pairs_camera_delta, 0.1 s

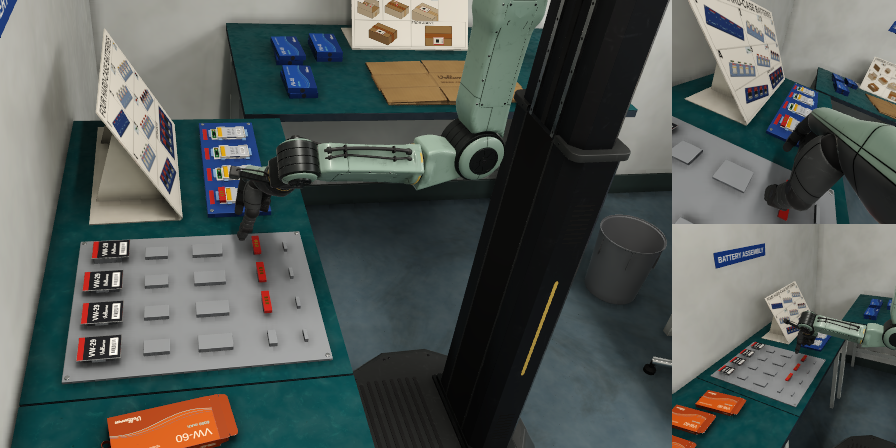R -193 -10 1423, -38 77 52, -19 -61 77, 41, tips 20 15 149, 20 97 150, 8 52 90, -13 48 80. Base. Camera 911, 9 -80 -59

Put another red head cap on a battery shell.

position x=+17 y=+31 z=-38 rotation rx=-0.6 ry=+0.0 rz=-0.9 grip=-1 thumb thumb_x=+0 thumb_y=+0 thumb_z=+0 index index_x=+0 index_y=+0 index_z=+0 middle middle_x=+0 middle_y=+0 middle_z=+0 ring ring_x=+0 ring_y=+0 ring_z=+0 | base forward=+0 left=+0 turn_left=+0.0
